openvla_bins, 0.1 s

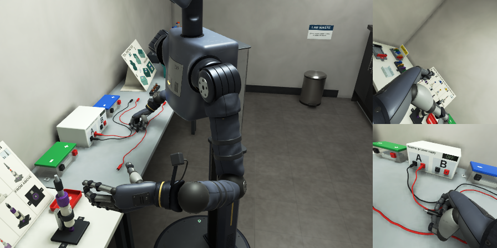R -271 39 1714, -8 100 4, -98 -8 17, 5, tips 18 33 106, 18 62 108, 7 43 75, -10 40 66, -21 39 59. L -192 128 762, -67 -31 67, 74 -33 58, 96, tips 15 12 123, 21 -106 124, 4 -106 125, -13 -107 122, -28 -104 102. Base. Camera 885, -2 -87 -50

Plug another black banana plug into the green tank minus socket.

128 129 129 128 128 128 13 128 128 128 128 128 128 128 128 128 128 128 128 128 128 128 128 128 128 128 128 128 255 128 128 128 128 128 128 128 128 128 128 128 128 128 128 128 128 128 128
